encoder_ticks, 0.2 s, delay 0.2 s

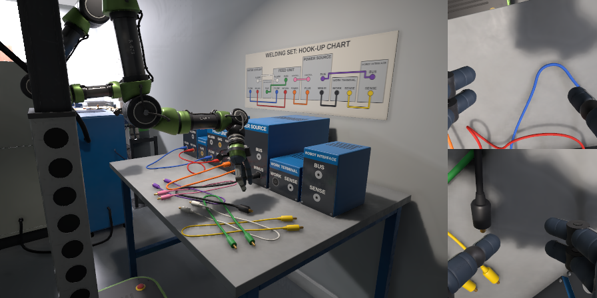R joints 5 -2 89 -35 -106 -43, 432 -333 888, 18 -16 -97, 78 63 4, 40, tips 0 -29 145, 12 28 147, -12 28 147. L joints 3 -43 138 -37 -79 -107, 229 291 1004, 5 -2 -100, 29 96 0, 84, tips 0 51 145, 12 -50 146, -12 -50 147. Torso joints 794. Base. Camera -149 -1044 1230, 55 80 -22, 82 -57 0
2106,2031,3062,1648,837,1557,40,0,-29,145,12,28,147,-12,28,147,2082,1559,3616,1628,1151,834,84,0,51,145,12,-50,146,-12,-50,147,794,0,0,2048

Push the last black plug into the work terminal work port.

2177,2017,3046,1674,826,1618,41,0,-29,145,12,29,147,-12,28,147,2082,1559,3615,1628,1151,834,85,0,52,145,12,-50,146,-12,-51,147,794,0,0,2048
